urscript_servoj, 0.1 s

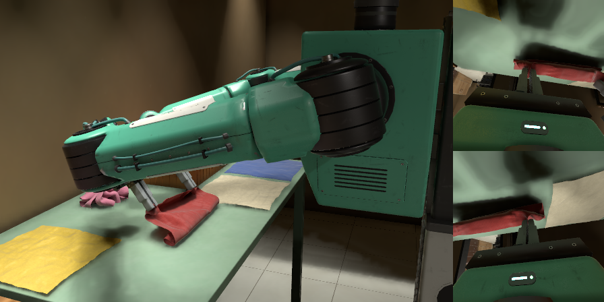R joints 80 35 -97 80 -70 102 -134, 545 -215 71, -60 0 -80, 1 -100 -1, 2. L joints 75 6 -87 62 107 -104 59, 559 -23 81, -60 -1 -80, 1 -100 0, 6. Torso joints 633. Base. Camera -11 852 489, 37 -89 -26, -92 -38 -1
servoj([1.3942, 0.6068, -1.6883, 1.4015, -1.2196, 1.7791, -2.3416]) # right
rq_move(250) # right
servoj([1.3098, 0.1079, -1.5114, 1.0825, 1.8659, -1.8228, 1.0380]) # left
rq_move(240) # left
set_torso([0.633])
set_base([0.000, 0.000, 0.0000])

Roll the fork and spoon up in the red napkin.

servoj([1.3730, 0.5540, -1.6904, 1.2827, -1.2169, 1.8050, -2.4061]) # right
rq_move(247) # right
servoj([1.2963, 0.0548, -1.5181, 0.9384, 1.8526, -1.8475, 0.9470]) # left
rq_move(244) # left
set_base([0.000, 0.000, -0.0001])
